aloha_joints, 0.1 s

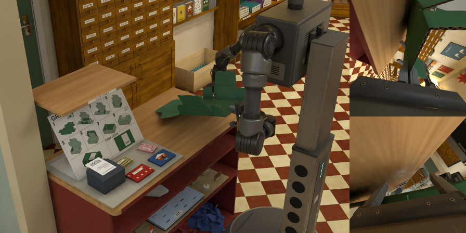R joints 60 18 -113 45 -39 59 30, 472 -117 56, -40 76 -52, -91 -29 28, 110. L joints -8 19 -80 106 54 -5 -84, 310 1 129, 88 -44 -20, 22 0 98, 3. Torso joints 907. Base. Camera -655 1751 1213, 52 -69 -50, -80 -60 0
[-0.136, 0.329, -1.402, 1.843, 0.949, -0.091, -1.463, 0.02, 1.047, 0.306, -1.973, 0.777, -0.675, 1.026, 0.518, 1.00, 0.907, 0.000, 0.000, 0.000]

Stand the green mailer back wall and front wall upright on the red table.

[-0.133, 0.329, -1.395, 1.855, 0.940, -0.137, -1.459, 0.00, 1.043, 0.312, -1.966, 0.783, -0.661, 1.004, 0.503, 1.00, 0.907, 0.000, 0.000, 0.000]
